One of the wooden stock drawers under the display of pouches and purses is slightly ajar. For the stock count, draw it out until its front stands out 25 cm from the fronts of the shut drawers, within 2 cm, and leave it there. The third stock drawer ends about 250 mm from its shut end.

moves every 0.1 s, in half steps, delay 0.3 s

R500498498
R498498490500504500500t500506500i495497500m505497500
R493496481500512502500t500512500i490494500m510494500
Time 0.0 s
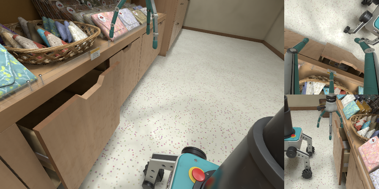C536 R498538390500600500460500408175t500404700i583548700m417548700e588449402

R484498466498524502500t500512500i490494500m510494500
R472500456499536504500t500511500i491495500m509495500
R459506446499548504500t500511500i490495500m510495500
R443512437499558506500t500511500i491495500m509495500
R432518434497566507500t500511500i491495500m509495500
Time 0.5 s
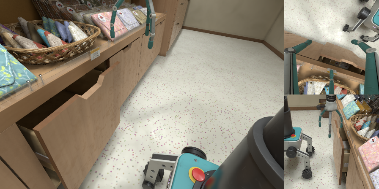C536 R496538387499600499452499412154t500417700i572542700m428541700e587451401

R426526435497570507500t500511500i491494500m509494500
R427532437497570507500t500511500i491494500m509494500
R427536439499570506500t500511500i490494500m510494500
R428542443499570508500t500511500i490495500m510495500
R430548445497570509500t500511500i490495500m510495500
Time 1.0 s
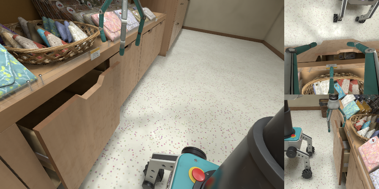C536 R483542374495600499418495442118t500436700i557533700m443533700e579464390

R435556448497570509500t500512500i490494500m510494500
R441564449497570507500t500505500i491494500m509494500
R450566456499564506500t500505500i496497500m504497500
R462564464499556506500t500502500
R475552474499546506500t500512498i488493498m512493498
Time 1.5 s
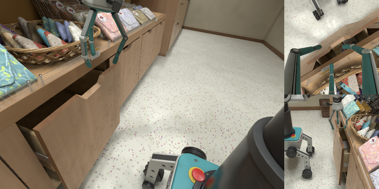C536 R467553362490599501401490491081t500455700i541524700m459524700e567477371

R487542480499536504500t500501500i498499500m502499500
R494528487501522504500i501501500m499501500
hold
hold
hold
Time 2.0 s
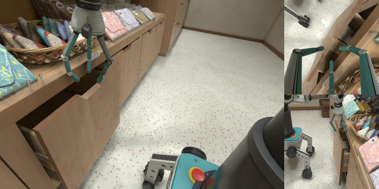C536 R460566356487599504405487530068t500459700i535520699m465520699e560483355

R502496498500500500500
hold
R502500498t500504500i497498500m503498500
R502514500t500505500i496498500m504498500
R504532499t500505500i496498500m504498500
R506554499t500506500i496498500m504498500
R506568499500502500500t500506500i496498500m504498500
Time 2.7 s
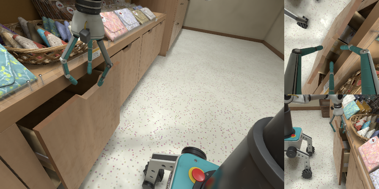C536 R460567356487599504406486531068t500460700i535520699m465520699e560484354

R506570499t500506500i496497500m504498500
R504560499t500506500i496497500m504497500
R504546497t500506500i496497500m504497500
R502532498500500502500t500506500i496498500m504497500
R502518498t500506500i495498500m504498500
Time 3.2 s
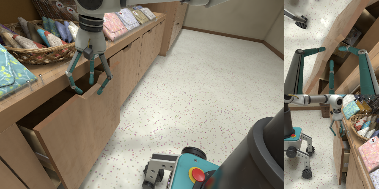C536 R461578356487599504406487531054t500469700i530517699m470517699e559484352

Rt500506500i496498500m504498500
Rt500506500i496498500m504498500
Rt500506500i496497500m504498500
Rt500506500i496498500m504498500
Rt500500499i496498500m504498500
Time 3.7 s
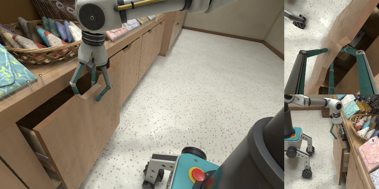C536 R461585356487599504406486532037t500479700i523513699m477513699e558484350

Rt500500499i496497500m504497500
R508498497i496497500m504497500
R519498493i496497500m504497500
R538500488i501500500m505497500
R556500481m505495499
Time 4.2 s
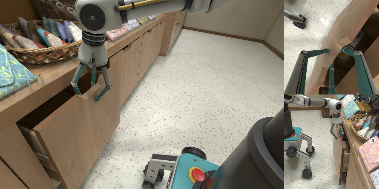C536 R461585356487599504406486532028t500481700i518511700m482511700e558484350

R579500473i500496499m506493499
R596500466
R607500462i499495499m506491498
R613502459m506490498
R613502459m506491498e602492501
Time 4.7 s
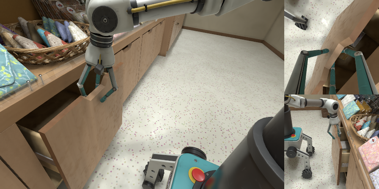C536 R468585353486599505406485532030t500482699i518515701m484515701e566485350

R613502459
R605502462m506491498
R595502464m506491498
R576502471
R559502476m506492498
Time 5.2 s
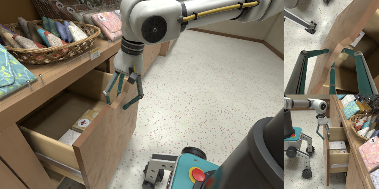C536 R490585347486599505406485532028t500482699i518514701m485514701e587485349

R539502481
R522502488m507494499
hold
hold
Rm507493498
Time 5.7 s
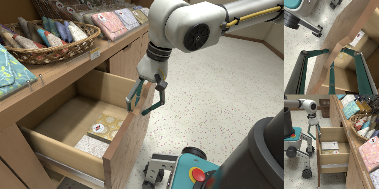C536 R505585342486599505406485531026t500482700i518512700m485511701e600482348

Ri497497499m503495498
R505502493t500494500i502500500m493501498
R505500493t500487500i508503499m486504497
R505492495t500484500i516507499m480507497
R504478497t500485500i521509499m477510498
R502458500t500485500i519510500m478511499
R500440500t500484500i513508500m488508501
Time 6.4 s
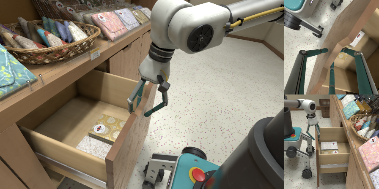C536 R506585341486599505406486532036t500475700i520513700m480513699e601482348

R500420498t500484500i510507501m492506502
R502402498t500484500i511507501m492506502
R506390497t500484500i513508500m489507501e520486523
R510384496t500483500i514508500m487508500e520486525
R512382496t500483500i515509500m486508500
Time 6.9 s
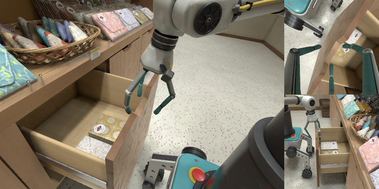C536 R507576341486599504406486532093t500448700i546526699m452527699e603481349

R513384496t500484500i515509500m485509500
R512396496t500484500i514508500m485509500
R512416496t500484499i514508499m485509499
R508444497
R506470497t500495500
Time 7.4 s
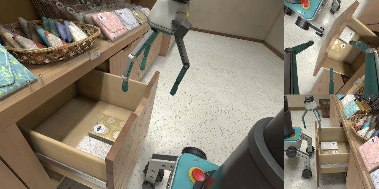C536 R508552340486599504406486531147t500420700i569540700m431539700e607478353

hold
hold
hold
hold
hold
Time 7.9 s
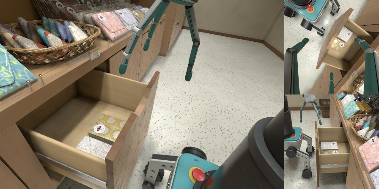C536 R510540340486599504406486532175t500404699i583548699m416548699e608478354

R499498496
hold
hold
hold
hold
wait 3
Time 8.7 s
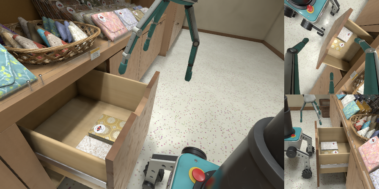C536 R510540340487599504406486532175t500404700i583548699m416548699e608478354

hold
hold
hold
hold
hold
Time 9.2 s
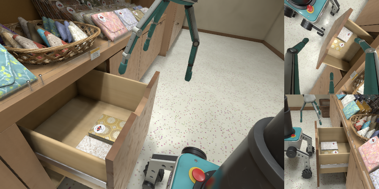C536 R510540340487599504406486532175t500404700i583548699m416548699e608478354

done
